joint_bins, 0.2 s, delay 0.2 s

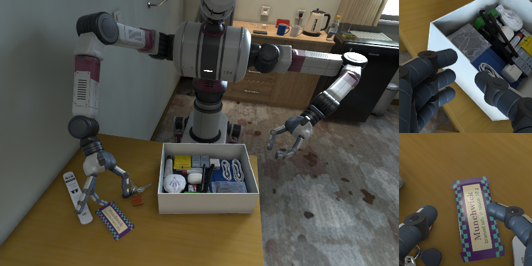R joints 138 20 7 84 63 -26 -32, 761 -220 90, 50 50 -70, 74 -67 5, 51, tips 0 -39 145, 23 101 130, 0 30 146, -23 102 130. L joints 71 93 119 129 110 29 -100, 540 278 184, 54 -63 -56, -61 -75 26, 19, tips 0 19 145, 23 -17 146, 0 -18 147, -23 -17 147. Torso joints 119. Camera 1181 72 726, -78 -7 -62, -14 99 6

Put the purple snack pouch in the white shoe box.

123 128 128 121 125 122 129 122 128 128 128 128 128 128 128 128 128 128 128 128 128 127 128 127 128 128 128 39 128 128 128 128 128 128 128 128 128 128 128 128 128
